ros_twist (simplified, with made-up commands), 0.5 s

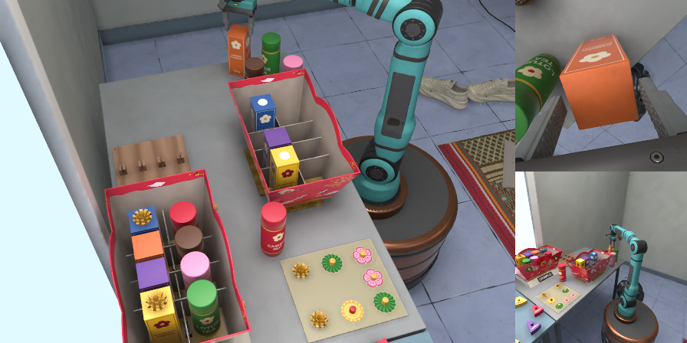R 351 -480 168, 0 0 -100, 58 -81 0, 73. Base. Camera 1160 734 1188, -38 -51 -77, -81 59 1

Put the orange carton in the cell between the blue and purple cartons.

twist: {linear: {x: -0.001, y: 0.001, z: -0.029}, angular: {x: 0.00, y: -0.01, z: 0.00}}
gripper: {position: 0.063}
cmd_vel: {linear: {x: 0.000, y: 0.000}, angular: {z: 0.000}}
